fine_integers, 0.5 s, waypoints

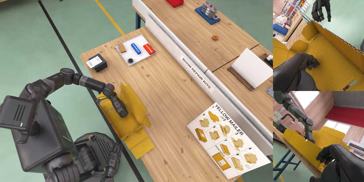R 245 -147 818, 58 56 -60, 43 42 80, 46, tips 15 16 124, 21 77 125, 4 78 126, -12 78 121, -28 81 109. L 402 70 817, 18 -2 -98, 4 100 -1, 78, tips 15 0 125, 21 -93 125, 4 -93 125, -12 -94 122, -28 -95 107. Base. Camera 243 -389 2060, 26 39 -89, 85 -53 1
24472,-14656,81832,9870,23342,11646,4596,1504,1626,12427,2076,7690,12502,367,7755,12554,-1210,7827,12115,-2791,8060,10914,40247,6982,81731,592,29604,-254,7753,1494,-40,12451,2069,-9266,12535,405,-9319,12500,-1239,-9376,12169,-2780,-9481,10713,0,0,0

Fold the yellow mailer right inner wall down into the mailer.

26748,-24522,77449,9244,23466,12251,4664,1495,1597,12418,2072,7641,12503,365,7750,12558,-1208,7830,12112,-2799,8040,10916,39882,7193,79758,679,29716,-192,6255,1832,-938,12551,2216,-9153,12577,370,-9298,12522,-1235,-9369,12167,-2778,-9440,10736,0,-2,-2
